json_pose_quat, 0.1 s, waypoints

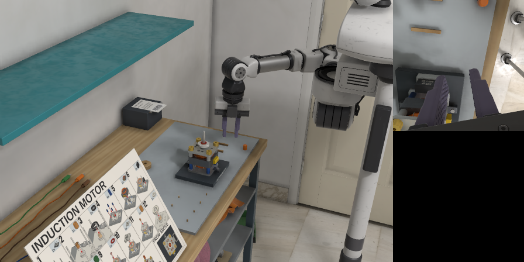R 569 -100 933, 1 1 -100, -95 -32 -1, 28. Base. Camera 102 1380 1733, 33 -83 -46, -93 -38 2
{"arm": {"position": [0.569, -0.100, 0.933], "rotation": [0.005, -0.811, 0.585, 0.000], "gripper": 0.028}, "base": [0.000, 0.000, 0.000]}

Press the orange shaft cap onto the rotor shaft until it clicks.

{"arm": {"position": [0.553, -0.162, 0.902], "rotation": [0.003, -0.891, 0.454, -0.002]}}
